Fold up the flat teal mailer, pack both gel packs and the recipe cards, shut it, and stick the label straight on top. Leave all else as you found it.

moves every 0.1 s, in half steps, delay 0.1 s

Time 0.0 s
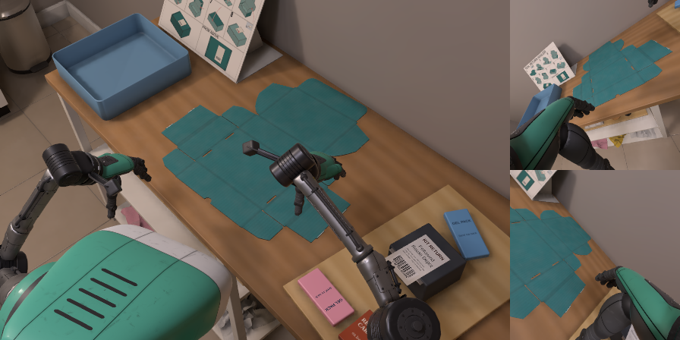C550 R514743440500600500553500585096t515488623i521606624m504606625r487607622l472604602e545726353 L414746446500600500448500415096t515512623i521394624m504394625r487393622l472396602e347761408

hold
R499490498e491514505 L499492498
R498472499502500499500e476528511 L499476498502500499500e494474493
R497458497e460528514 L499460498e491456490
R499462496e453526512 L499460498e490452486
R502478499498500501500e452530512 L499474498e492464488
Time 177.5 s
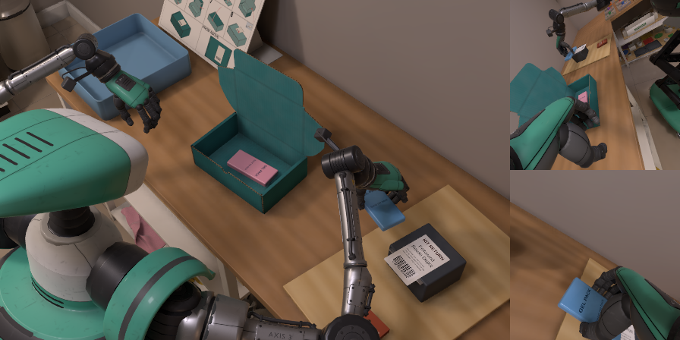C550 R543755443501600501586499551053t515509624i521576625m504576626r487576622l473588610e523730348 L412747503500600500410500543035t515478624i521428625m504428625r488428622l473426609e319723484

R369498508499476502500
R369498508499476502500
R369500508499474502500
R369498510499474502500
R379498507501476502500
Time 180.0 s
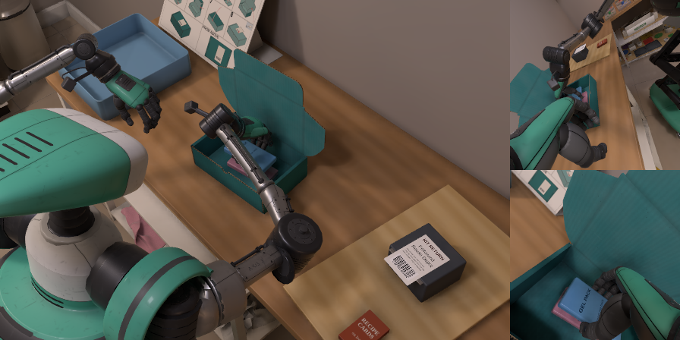C550 R477776500500600500561500579053t515508624i521576625m504576626r487576622l473588610e502741405 L412747503500600500410500543035t515478624i521428625m504428625r488428622l473426609e319723484

R501532498
R501522498t498522497i500490498r501496499
hold
hold
R500502500t499517499i500493499m500494499r500498500
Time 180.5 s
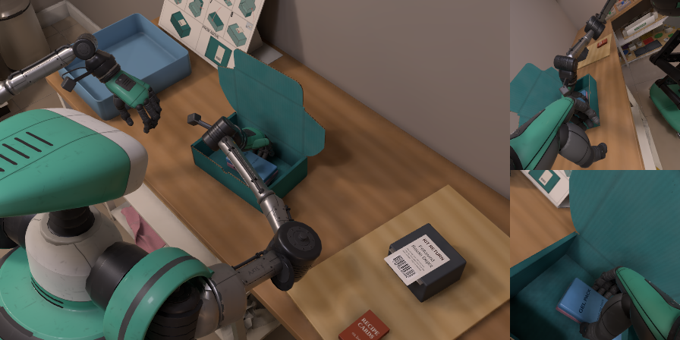C550 R478783499500600500561500579053t514508624i521576625m504576625r488576622l473588610e502745404 L412747503500600500410500543035t515478624i521428625m504428625r488428622l473426609e319723484

Rt500506500i500498500m500498500r500499500l500501500
Rt500499500i500501500m500501500r500501500
Rt500499500i500501500r500501500l500501500
Rt500499500i500502500m500502500r500502500l500502499
Rt500498500i500502500m500503500r500503500l500503499
Rt500496500i500504500m500504500r500505500l500504499
Rl499503499
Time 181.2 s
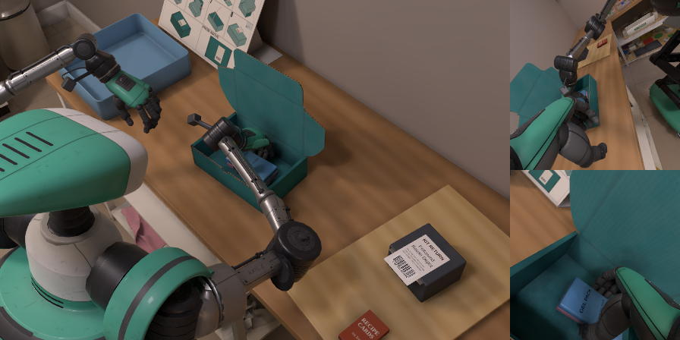C550 R478784499500600500561500579060t514504624i521579625m504580626r488580622l473591609e502745404 L412747503500600500410500543035t515478624i521428625m504428625r488428622l473426609e319723484

Rt500499500i500506500m500506500r500506500l500501500
Rt500504500
Rt500505500l500499500
hold
Rt500503500l500497501
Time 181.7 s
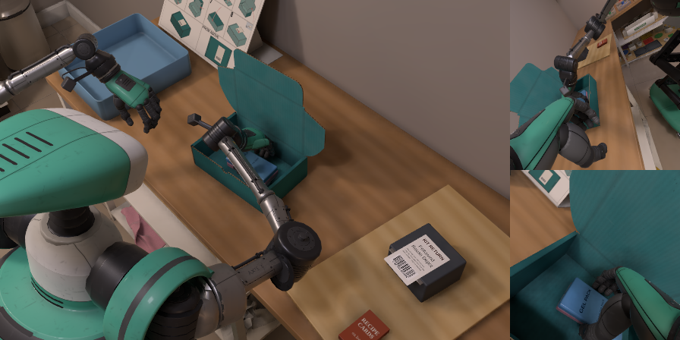C550 R478783499500600500561500579064t515506624i521585625m504585626r488585622l473590609e502745404 L412747503500600500410500543035t515478624i521428625m504428625r488428622l473426609e319723484

hold
hold
Rl500499500
hold
R499498498
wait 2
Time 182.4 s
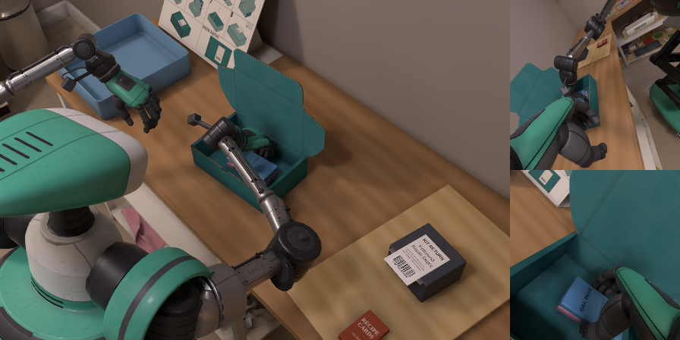C550 R478783499500600500561500579062t515508624i521585625m504586626r488586622l473587609e502745404 L412747503500600500410500543035t515478624i521428625m504428625r488428622l473426609e319723484

hold
R500466500t500495500i500505500m500505500r500506500l500505499e504480507
R499430498t500491500i500509500m500509500r500509500l500508497e507466510
R499396496e508454514
R502392485498496501500
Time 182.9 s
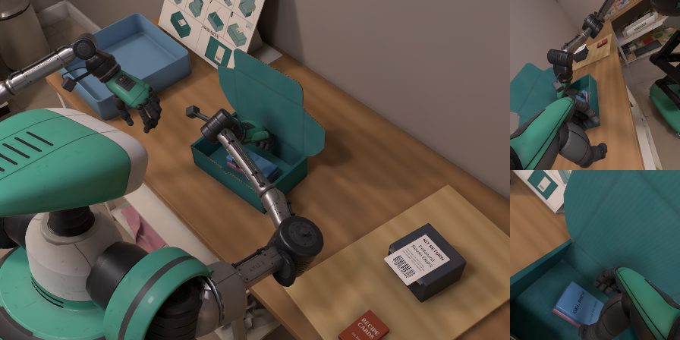C550 R478775499500600500562500579074t515502624i521591625m504592626r488592622l473593608e503741405 L412747503500600500410500543035t515478624i521428625m504428625r488428622l473426609e319723484

R517408453500482500500l500500501
R533438415500468500500
R546466386500460500500l500499501
R548478375498456501500l500501500e569500367
R550486373498454501500e559494353
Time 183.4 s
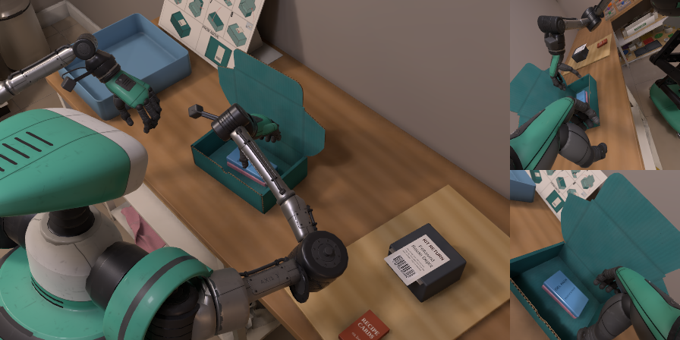C550 R484757482500600501543499590080t515499624i521594625m504594626r488594622l473594608e513736393 L412747503500600500410500543035t515478624i521428625m504428625r488428622l473426609e319723484

R550490373498454501500e543488343
R550492374498456501500e527480338
R552494374498458501500
R557498375498458501500
R559500376498460501500
